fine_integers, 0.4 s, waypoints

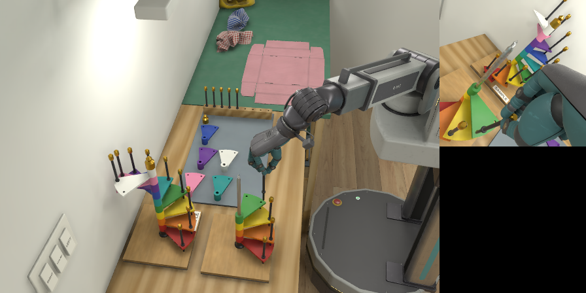R 442 521 1095, -2 -1 -100, 94 33 -2, 1, tips 15 39 122, 23 49 119, 6 60 123, -8 29 64, -17 31 57. Base. Camera 290 1380 1966, 23 -71 -67, -96 -27 -4
44168,52130,109458,-18079,-25535,252,84,1508,3900,12172,2275,4950,11947,553,6019,12294,-781,2869,6439,-1665,3074,5654,0,0,0

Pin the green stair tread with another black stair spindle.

44846,52049,108529,-17977,-25623,256,0,1417,4844,11834,2263,4834,11875,537,5070,11898,-867,2924,6329,-1619,3093,5796,7,-23,0
